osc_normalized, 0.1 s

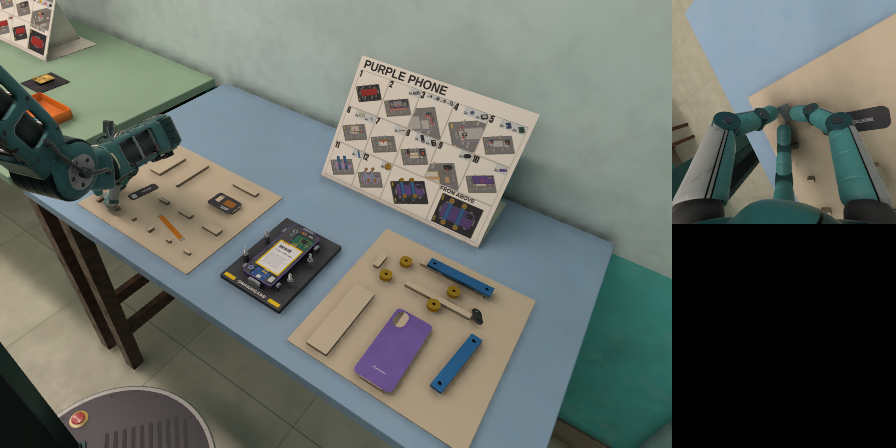R 135 386 22, -37 21 -91, 86 -30 -42, 18, tips 0 -17 152, 15 9 152, -15 9 153. Base. Camera 354 -531 719, 25 69 -68, 96 -29 6

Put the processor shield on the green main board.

[-0.003, 0.000, -0.008, 0.000, 0.000, 0.000, 0.76, 0.000, 0.000, 0.000, 0.000, 0.000, 0.000, 0.000, 0.000, 0.000, 0.000, 0.000, 0.000]
